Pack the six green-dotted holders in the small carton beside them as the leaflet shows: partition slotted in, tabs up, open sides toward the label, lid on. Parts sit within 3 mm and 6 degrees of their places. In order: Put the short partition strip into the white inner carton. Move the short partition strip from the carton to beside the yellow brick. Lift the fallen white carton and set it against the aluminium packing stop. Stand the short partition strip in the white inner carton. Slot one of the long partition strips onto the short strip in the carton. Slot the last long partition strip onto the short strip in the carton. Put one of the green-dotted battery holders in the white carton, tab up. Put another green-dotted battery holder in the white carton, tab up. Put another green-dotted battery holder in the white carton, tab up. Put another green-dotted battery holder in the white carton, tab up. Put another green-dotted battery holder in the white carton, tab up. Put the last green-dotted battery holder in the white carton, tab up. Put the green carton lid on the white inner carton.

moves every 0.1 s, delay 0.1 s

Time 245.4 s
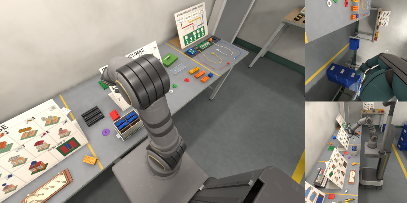C555 R501629341549565443575501566043t512502604i512577605m505536562e494550296 E460555

B501434500
B501438500
B501444501
B500453501
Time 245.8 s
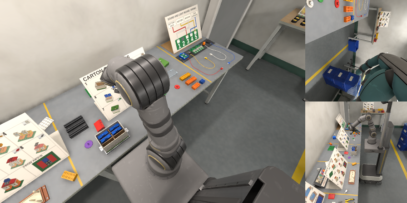C555 R500629341549565443575502566043t512502604i512577605m505536562e496550297 E460555

B500465500
B500478500
B501490500
B503493500
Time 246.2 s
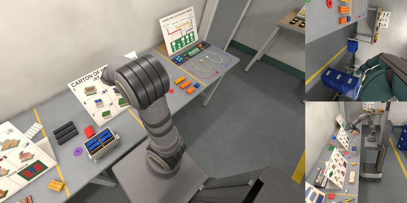C555 R500629341549565442575502566043t512502604i512577605m505536562e495550297 E460555

B506488500
B511479500
B515470500
B519462500
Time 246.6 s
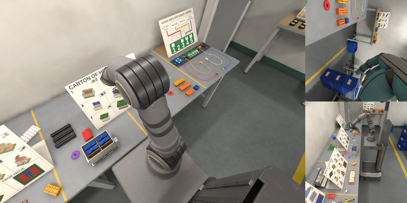C555 R500629341549565443575501566043t512502604i512577605m505536562e496550298 E460555

B522455500
B526449500
B528444500
B530439500
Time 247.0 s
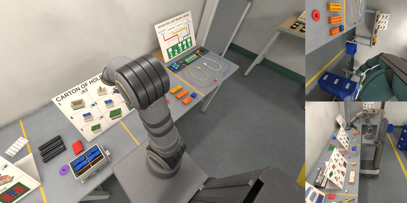C555 R500629341549565443575501566043t512502604i512577605m505536562e495550295 E460555

B532436500
B533435500
B532435500
B531436500
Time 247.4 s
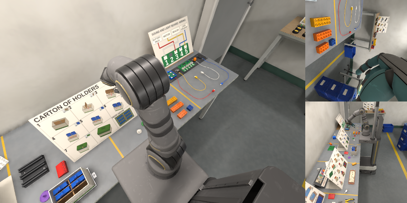C555 R500629341549565443575501566043t512502604i512577605m505536562e495550294 E460555

B531439500
B529442500
B527447500
B524452500
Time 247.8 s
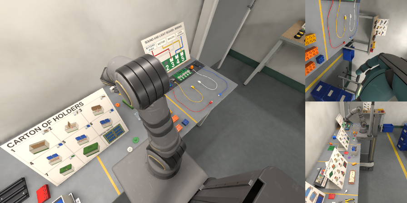C555 R500629341549565443575501566043t512502604i512577605m505536562e495550294 E460555

B520459500
B516467500
B512476500
B508484500
